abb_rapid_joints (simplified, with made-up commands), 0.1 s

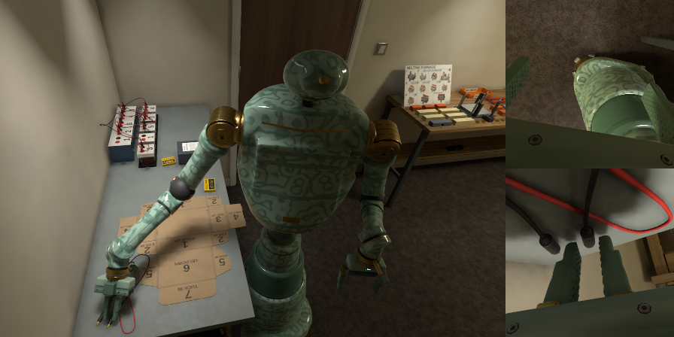R joints -2 27 26 66 75 -48 142, 406 -561 24, 71 -2 -71, 4 100 1, 19. L joints -14 15 -9 132 55 -127 63, 283 237 121, 19 0 -98, 0 -100 1, 110. Torso joints 479. Base. Camera 825 -132 1036, -77 -1 -64, -6 100 6
T_ROB_R: MoveAbsJ [-2.2,27.2,25.6,65.9,74.9,-47.9,141.6], v10, fine, tool0;
T_ROB_R: g_MoveTo 19.5;
T_ROB_L: MoveAbsJ [-13.9,15.4,-9.5,131.8,54.8,-127.3,63.2], v10, fine, tool0;
T_ROB_L: g_MoveTo 110.0;
Set_torso [478.8];
Set_base [0.0,0.0,0.0];

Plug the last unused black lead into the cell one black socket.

T_ROB_R: MoveAbsJ [-1.9,27.1,25.6,65.2,75.0,-47.6,140.9], v30, fine, tool0;
Set_base [0.1,0.0,0.0];
